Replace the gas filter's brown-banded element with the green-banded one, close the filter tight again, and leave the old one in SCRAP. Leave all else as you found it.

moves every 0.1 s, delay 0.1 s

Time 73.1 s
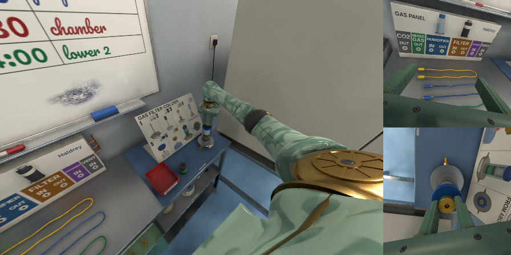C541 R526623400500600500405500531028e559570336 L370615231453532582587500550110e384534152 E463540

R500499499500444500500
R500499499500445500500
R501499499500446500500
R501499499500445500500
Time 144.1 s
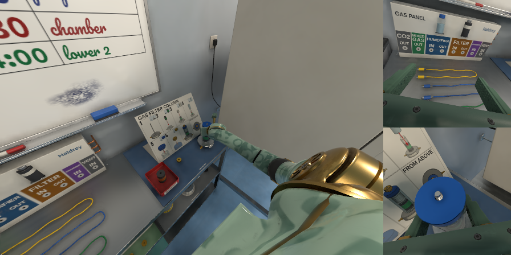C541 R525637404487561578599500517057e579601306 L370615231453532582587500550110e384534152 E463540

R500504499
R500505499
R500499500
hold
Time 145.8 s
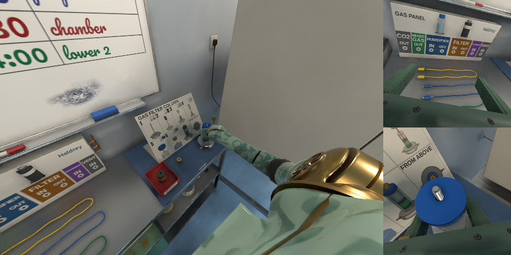C541 R525640404487561578599500517057e579601306 L370615231453532582587500550110e384534152 E463540

R500502500
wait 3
R501501500
hold
R500501499
hold
R499501499
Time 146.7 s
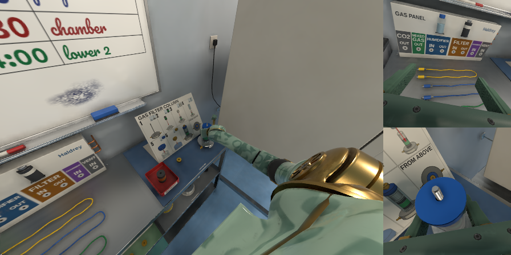C541 R525640404487560579599500517057e579601306 L370615231453532582587500550110e384534152 E463540

R499501500
hold
R499501501
R500501501
R501501501
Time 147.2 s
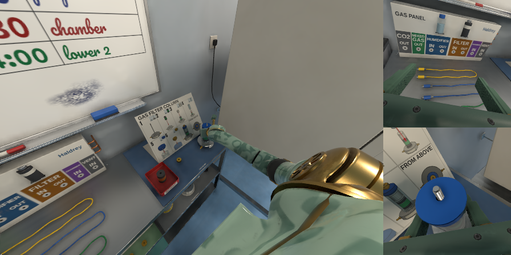C541 R524640405487561578599500517057e578601307 L370615231453532582587500550110e384534153 E463540

R502501501
R503501501
R504501500
R503501499500500499500
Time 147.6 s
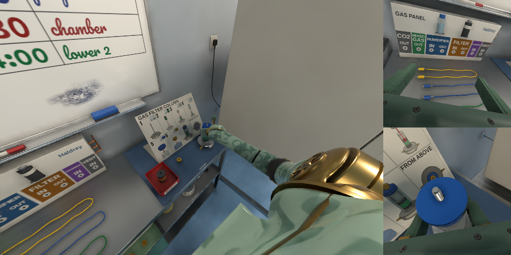C541 R525640405486561578599500517057e579601307 L370615231453532582587500550110e384534152 E463540

R502501498
R502501498
R502501498
R501501497
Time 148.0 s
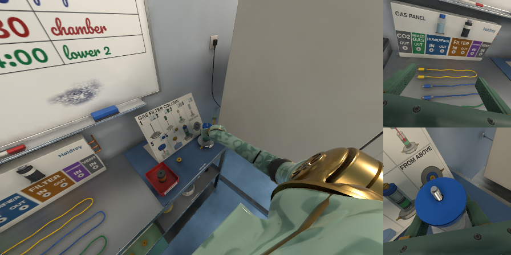C541 R525640404486561578599500517057e579601306 L370615231453532582587500550110e384534152 E463540

hold
R500502497
R499502497
R499502498
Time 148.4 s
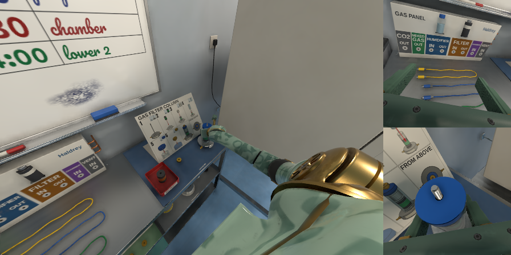C541 R525640404486560579599500517057e579601306 L370615231453532582587500550110e384534152 E463540

R498502498
R497502498
R497501499
R498501500
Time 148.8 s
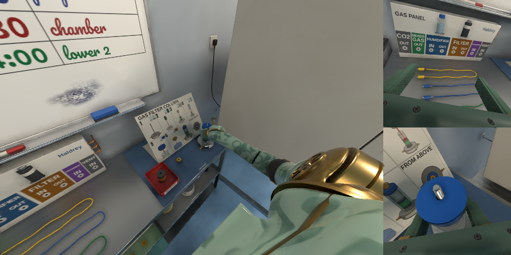C541 R524640404487561579599499517057e578601306 L370615231453532582587500550110e384534152 E463540

R498501501
R498501501
R498501502
R499501502
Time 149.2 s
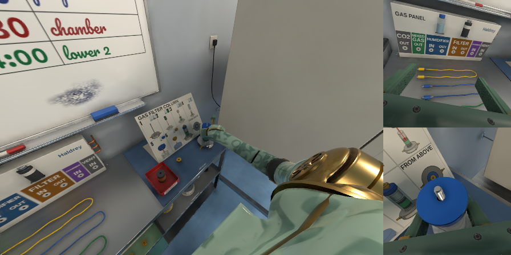C541 R524640405487561578599499517057e578601307 L370615231453532582587500550110e384534153 E463540

R500501503
hold
R501501502
R502501503
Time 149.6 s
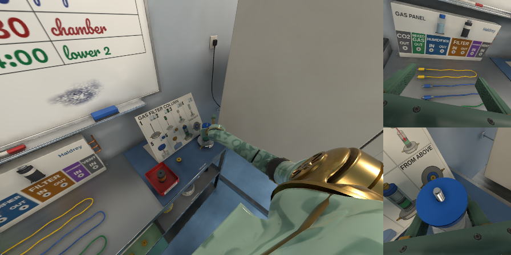C541 R524640405487561578599500517057e578601307 L370615231453532582587500550110e384534153 E463540

R502501503
R503501502
R504501501
R504501501
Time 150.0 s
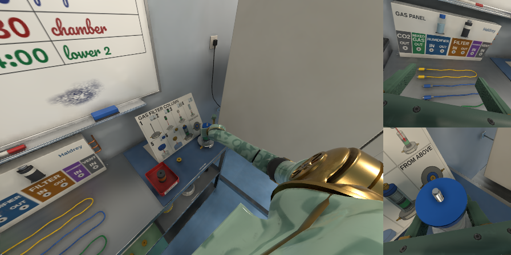C541 R525640405486561578598500517057e579601307 L370615231453532582587500550110e384534153 E463540

R504501500
R504501499
hold
R504501498
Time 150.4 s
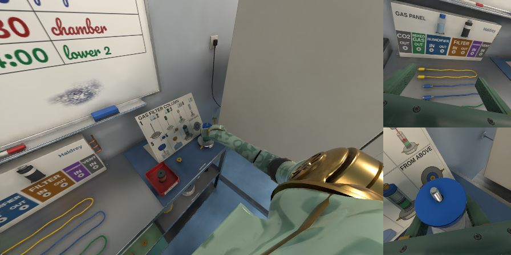C541 R525640405486561578598501517057e580601306 L370615231453532582587500550110e384534152 E463540

R504501497
R503502498
R502502498
R501501499
